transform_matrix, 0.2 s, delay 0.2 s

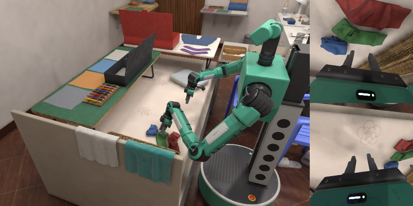R 483 -217 171, 16 5 -99, -22 97 1, 35. L 590 113 102, 31 24 -92, -41 91 10, 45. Base. Camera 264 1228 1150, 26 -78 -57, -95 -32 0
right matrix: -0.961 -0.222 0.162 0.483 -0.217 0.975 0.051 -0.217 -0.169 0.014 -0.986 0.171; gripper: 0.035
left matrix: -0.858 -0.409 0.310 0.590 -0.345 0.907 0.241 0.113 -0.380 0.100 -0.920 0.102; gripper: 0.045
base: 0.000 0.000 0.000

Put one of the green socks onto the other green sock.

right matrix: -0.961 -0.222 0.162 0.483 -0.217 0.975 0.050 -0.217 -0.169 0.013 -0.986 0.171
left matrix: -0.834 -0.419 0.360 0.556 -0.376 0.908 0.186 0.168 -0.405 0.020 -0.914 0.076
